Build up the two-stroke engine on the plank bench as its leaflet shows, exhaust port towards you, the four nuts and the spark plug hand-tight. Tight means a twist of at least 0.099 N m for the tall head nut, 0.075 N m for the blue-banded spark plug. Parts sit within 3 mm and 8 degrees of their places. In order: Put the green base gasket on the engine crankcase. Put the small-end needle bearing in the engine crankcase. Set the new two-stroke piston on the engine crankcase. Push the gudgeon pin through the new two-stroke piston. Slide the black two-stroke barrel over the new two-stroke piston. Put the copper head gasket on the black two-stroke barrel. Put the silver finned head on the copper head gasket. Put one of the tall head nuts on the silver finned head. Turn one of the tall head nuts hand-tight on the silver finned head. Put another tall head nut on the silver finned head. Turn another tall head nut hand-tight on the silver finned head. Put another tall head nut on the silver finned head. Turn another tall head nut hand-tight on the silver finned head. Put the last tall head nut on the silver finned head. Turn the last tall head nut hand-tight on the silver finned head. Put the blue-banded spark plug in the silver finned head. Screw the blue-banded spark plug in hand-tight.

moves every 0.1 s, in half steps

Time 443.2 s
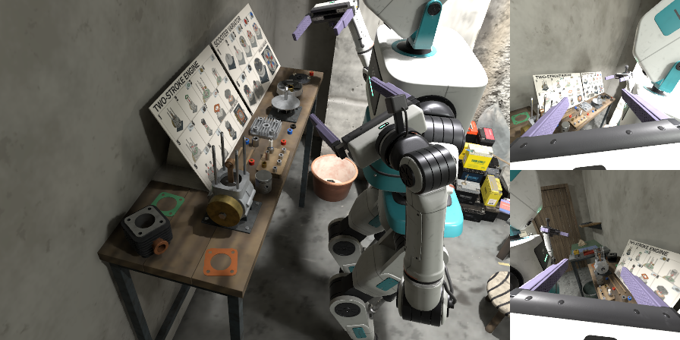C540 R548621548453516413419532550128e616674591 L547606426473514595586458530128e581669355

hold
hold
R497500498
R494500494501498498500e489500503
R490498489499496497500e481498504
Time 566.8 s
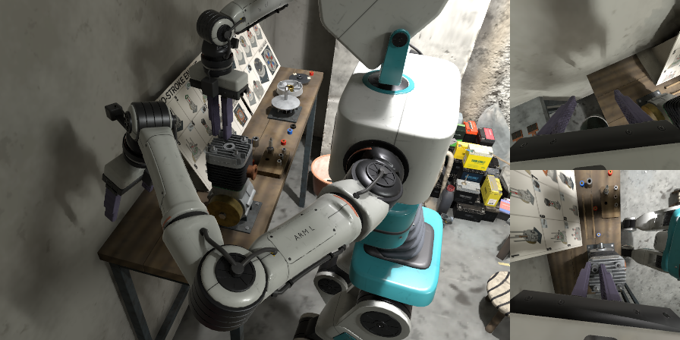C540 R483647455500600500590500456021e543566498 L436653403465591523555500584093e494610322

R500500500500400500500
R500502500500396500500
R500500500500396500500
R500500500502394501500
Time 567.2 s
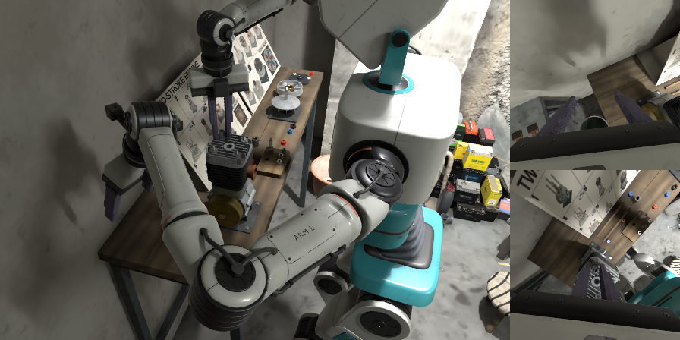C540 R483648455500600500595500532021e540571504 L436653403465591523555500584093e494610322

R500500500502394501500
R500500500500394500500
R500500500501396498500
R500500500500396500500e489520510
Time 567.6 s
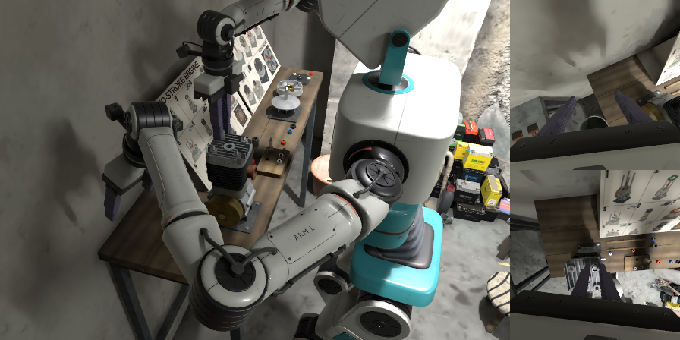C540 R483648455500600501543500590021e537577508 L436653403465591523555500584093e494610322

R500500500500394500500
R500500500500394500500
R498500499500396500500
R500500500501396498500
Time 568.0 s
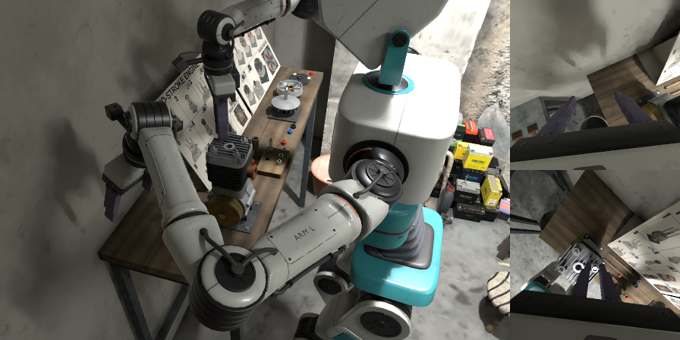C540 R482647455499600500464500593021e534582510 L436653403465591523555500584093e494610322

R500502500501394498500
R500502500500394500500e494514506
R500500500500396500500
R500500500500396500500
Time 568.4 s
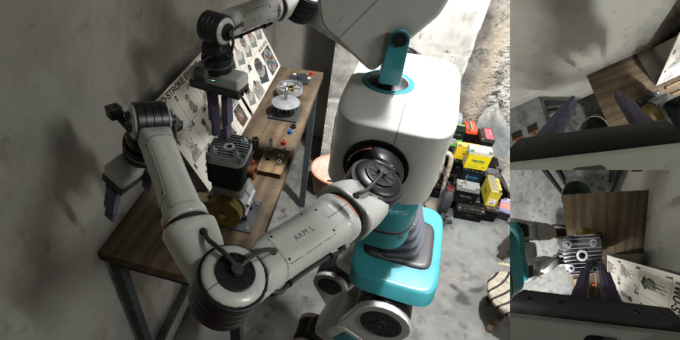C540 R483648455500600500408500539021e533586511 L436653403465591523555500584093e494610322

R500500500500394500500
R500500500500394500500
R500500500500396500500
R500500500503396499500
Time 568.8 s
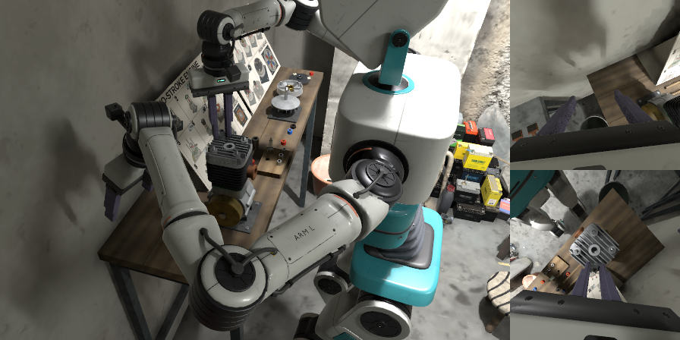C540 R483648455500600500408499461021e531591512 L436653403465591523555500584093e494610322

R500500500503394499500
R500500500500394500500
R500500500500396500500
R500500500501398498500e497508498
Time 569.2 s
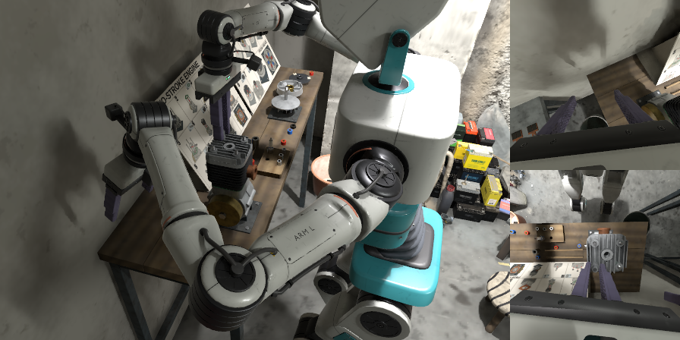C540 R483648456500600500465500406021e529595513 L436653403465591523555500584093e494610322

R500500500500430500500
R500500500500472500500
hold
R500502500502502501479
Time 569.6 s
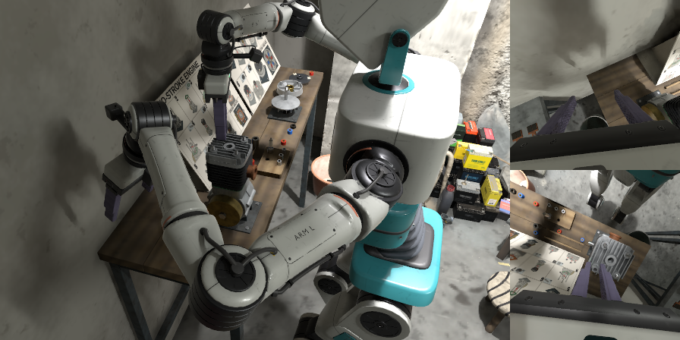C540 R482647455500600500496500400021e529595513 L436653403465591523555500584093e494610322

hold
R500500500500500500500
hold
hold
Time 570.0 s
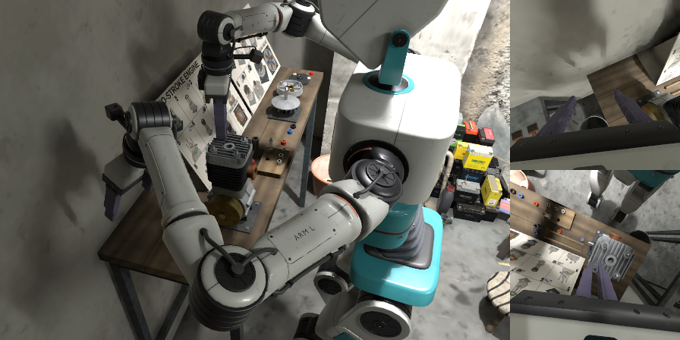C540 R482648455499600500495500400012e529595513 L436653403465591523555500584093e494610322

hold
R500500500500504500500
R500500500500536500500
R500500500500578500500
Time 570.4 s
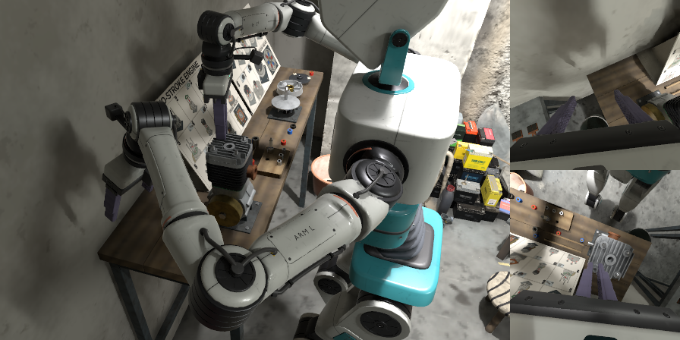C540 R482648455499600500484500401012e529595513 L436653403465591523555500584093e494610322

R500500500500600500500
R500500500500606500500
R500500500500606500500
R500500500499606502500e509480501
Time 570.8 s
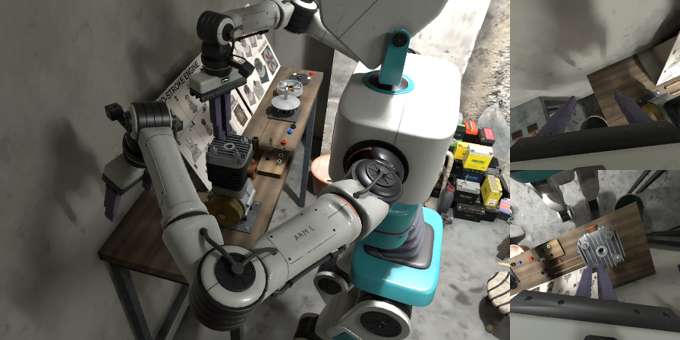C540 R483648456500600501419500442012e530592512 L436653403465591523555500584093e494610322

R501500498499606502500
R501500498499604502500
R500500500499604502500
R500500500499606502500
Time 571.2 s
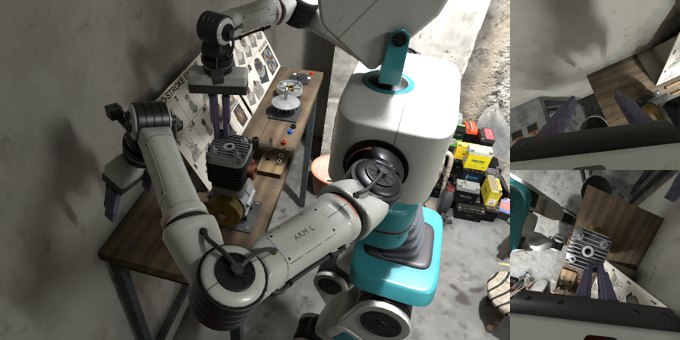C540 R483648456500600501402500518012e532588511 L436653403465591523555500584093e494610322

R500500500499606502500e511476497
R500500500499606502500
R500500500499606502500
R500500500499606502500
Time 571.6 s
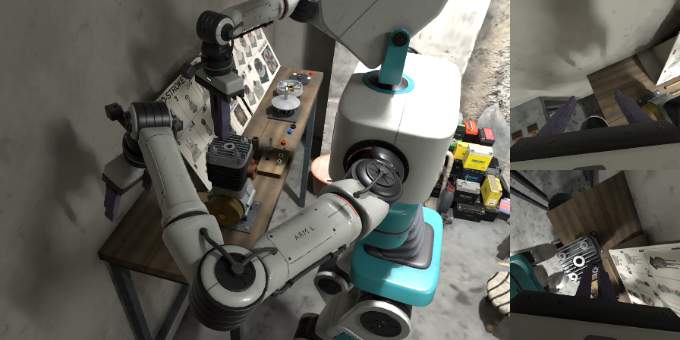C540 R483648455500600500445500584012e534583511 L436653403465591523555500584093e494610322

R500500500500606500500
R500500500500606500500e513474487
R500500500502606501500
R500500500502606501500
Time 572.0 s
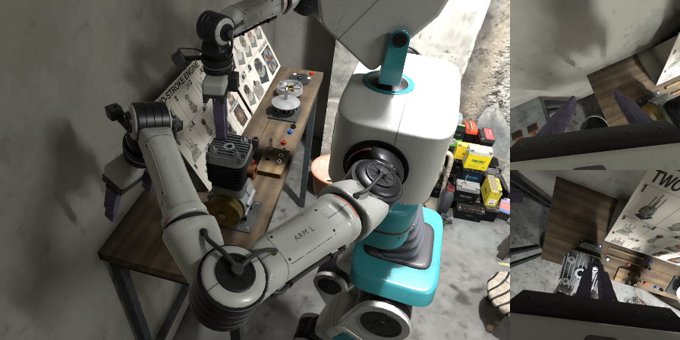C540 R483648455500600500523500597012e536578508 L436653403465591523555500584093e494611322

R500500500500606500500
R500500500502606501500
R500500500502604501500
R500500500499606502500
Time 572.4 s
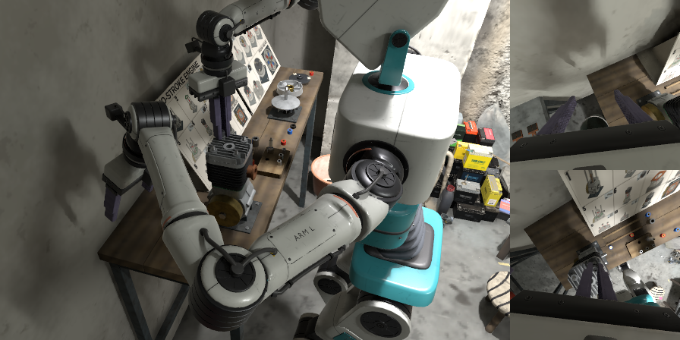C540 R483648455500600500586500551012e539573505 L436653403465591523555500584093e494610323

R500500500500606500500
R500502500500606500500e516470475
R500502500502606501500
R500502500502602501500
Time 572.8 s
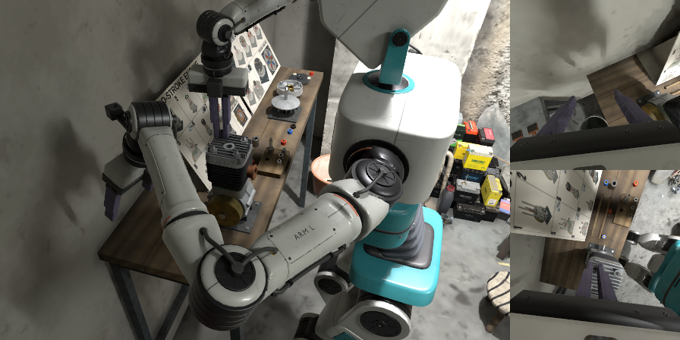C540 R482648455500600500596500473012e542568500 L436653403465591523555500584093e494610322

R500502500500568500500
R500502500500528500500
hold
hold
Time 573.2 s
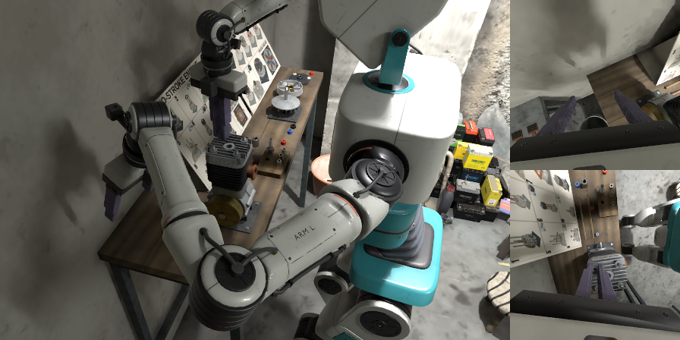C540 R482648455500600500583500444012e543566498 L436653403465591523555500584093e494610322

R500502500502498501510
R500502500502498501509
hold
hold
R500500500500496500500
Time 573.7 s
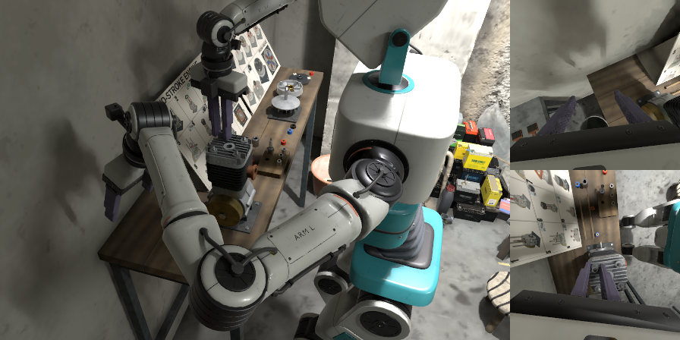C540 R483648455500600501583500444022e543566497 L436653403465591523555500584093e494610322

R500498500500462500500
R499498502500420500500
R499500502500400500500
R500500500500396500500
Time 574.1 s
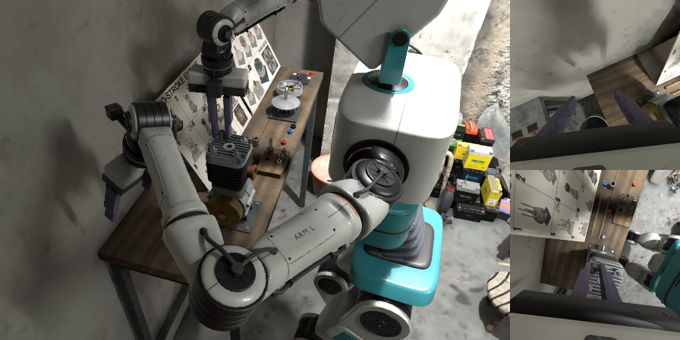C540 R483648455500600500600500491021e541569501 L436653403465591523555500584093e494610322

R500500500500396500500
R500500500500394500500
R500500500500394500500
R500500500500396500500
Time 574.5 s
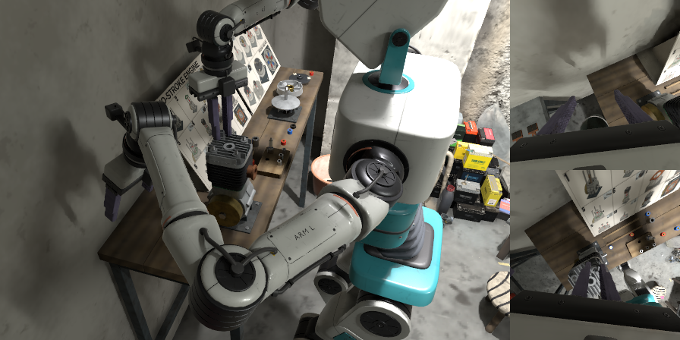C540 R483648455500600500575500566021e538575506 L436653403465591523555500584093e494610322

R500500500500396500500
R500500500502394501500e492518509
R500500500502394501500
R500500500501396498500
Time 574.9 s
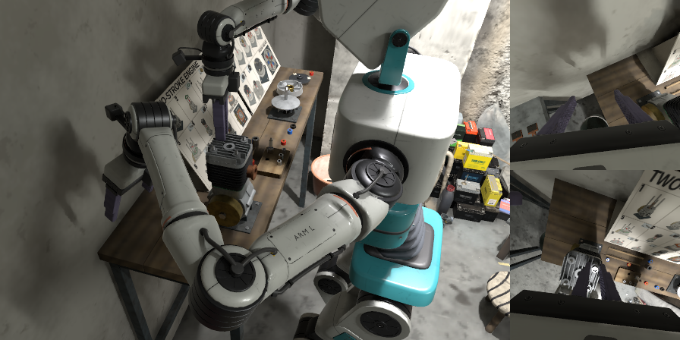C540 R483648455499600501505499600021e536579509 L436653403465591523555500584093e494610322

R500502500501396498500
R500502500500394500500
R500500500500394500500
R500500500500396500500
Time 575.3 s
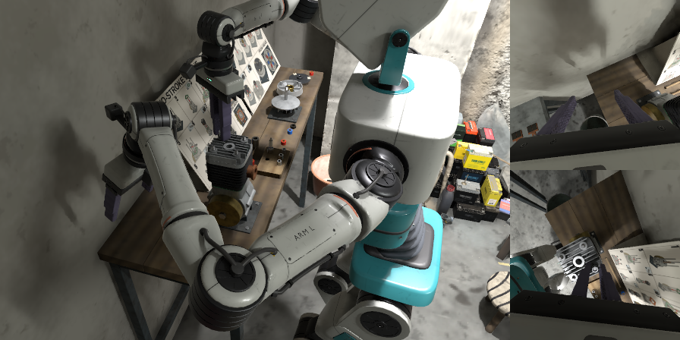C540 R483648455499600500431499573021e533585511 L436653403465591523555500584093e494610322

R500500500501396498500e493514503
R500500500501394498500
R501500498500394500500
R500500500500396500500
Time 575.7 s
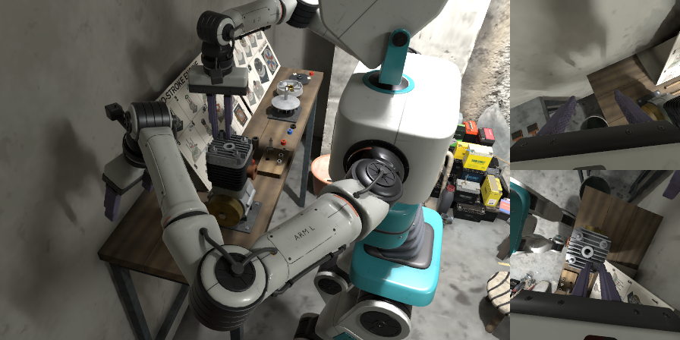C540 R483648455500600500400500501021e531589512 L436653403465591523555500584093e494610322

R500500500500396500500
R500500500500394500500
R500502500503394499500
R500500500503396499500
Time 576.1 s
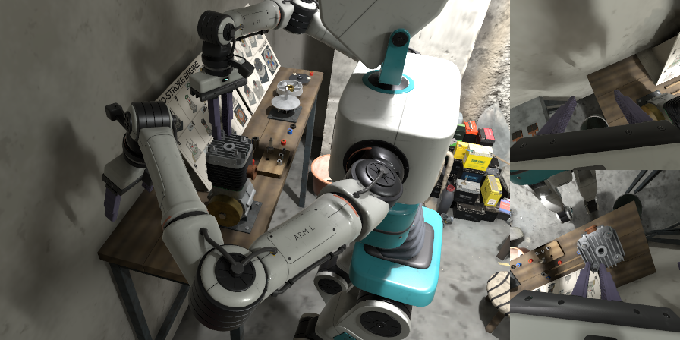C540 R483648455499600500430500429021e530593513 L436653403465591523555500584093e494610322

R500500500501396498500
R500500500500398500500e497508501
R500500500500430500500
R500500500500472500500
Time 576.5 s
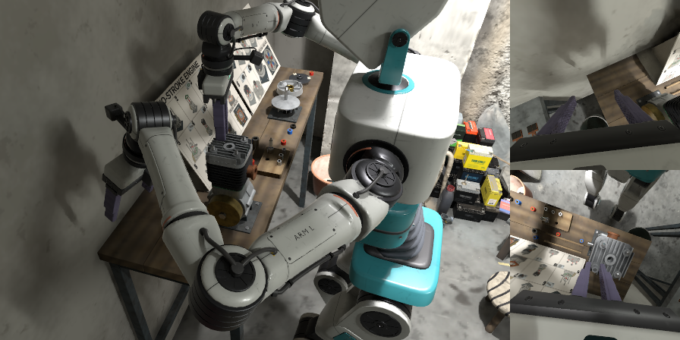C540 R483648455500600500492500400021e529595513 L436653403465591523555500584093e494610322

hold
R500500500500500500479
hold
hold
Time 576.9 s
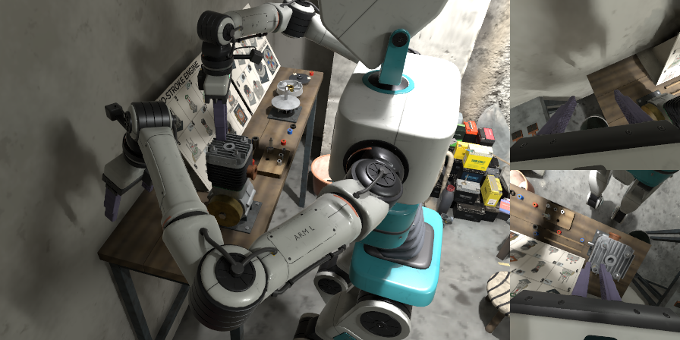C540 R483648455500600500494500400013e529595513 L436653403465591523555500584093e494610322

hold
R500500500500504500500
R500500500500538500500
R500500500500580500500
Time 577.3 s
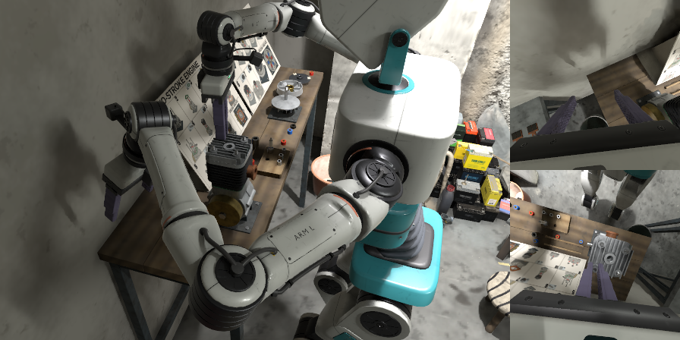C540 R483648455500600500474500404012e529595513 L436653403465591523555500584093e494610322

R500500500500602500500
R500500500500606500500
R500500500500608500500
R500500500500608500500e508478498
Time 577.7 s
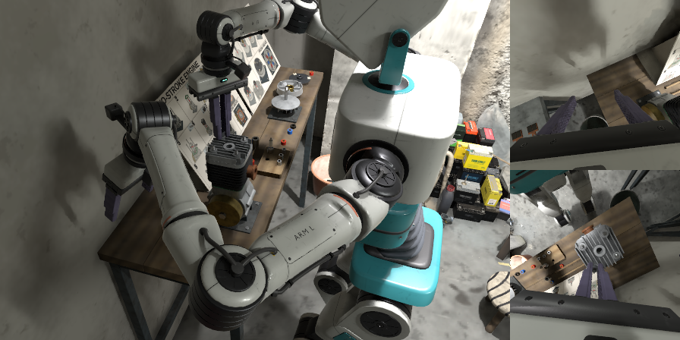C540 R483648455500600500412500453012e530592512 L436653403465591523555500584093e494610322

R500502500499608502500
R500502500499608502500
R500502500500608500500
R500502500500606500500
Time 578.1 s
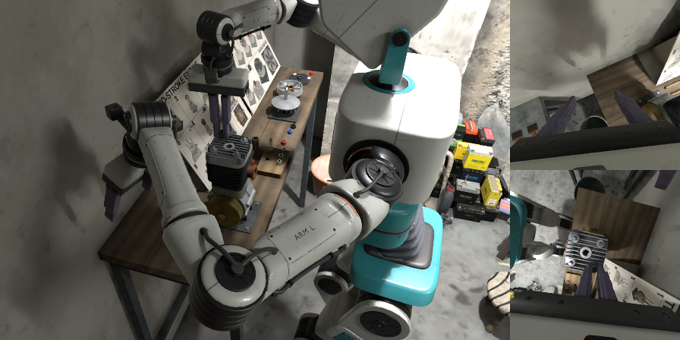C540 R483648455500600500405500532012e532588512 L436653403465591523555500584093e494610322

R500502500500606500500
R500502500499608502500
R500502500501608503500e511474493
R500502500500608500500
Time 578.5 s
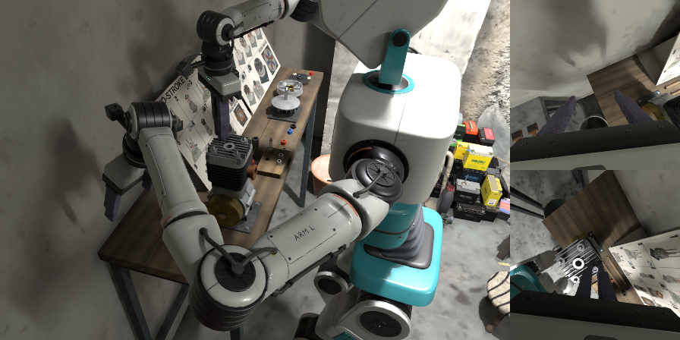C540 R483648455500600500459500591012e534583511 L436653403465591523555500584093e494610322

R500502500500608500500
R500502500500606500500
R500502500500606500500e513472487
R500502500500608500500
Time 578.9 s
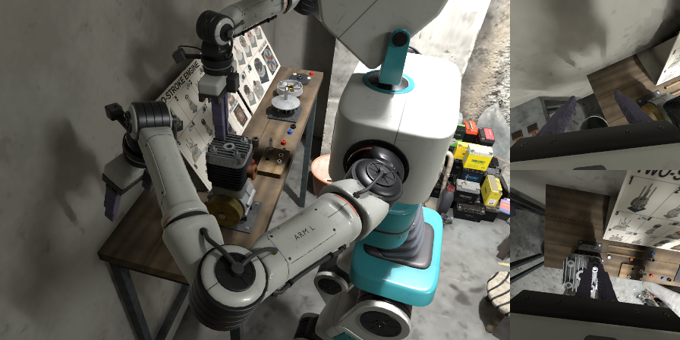C540 R483648455500600500538500592012e536578508 L436653403465591523555500584093e494610322

R500502500502608501500
R500502500502606501500
R500502500502588501500
R500502500502564501500
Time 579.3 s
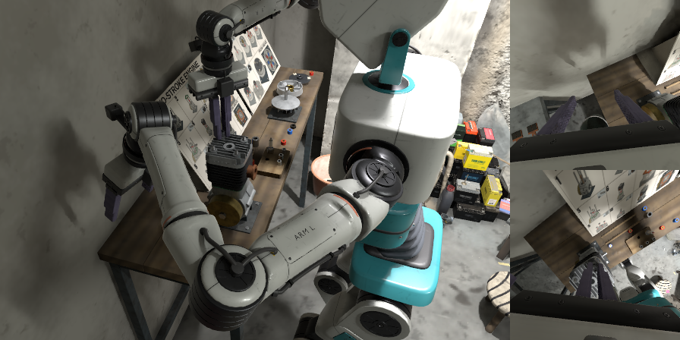C540 R483648455500600500589500545012e538574505 L436653403465591523555500584093e494610322

R500502500502552501500
R500502500502550501500
R500502500500550500500
R500502500502548501500
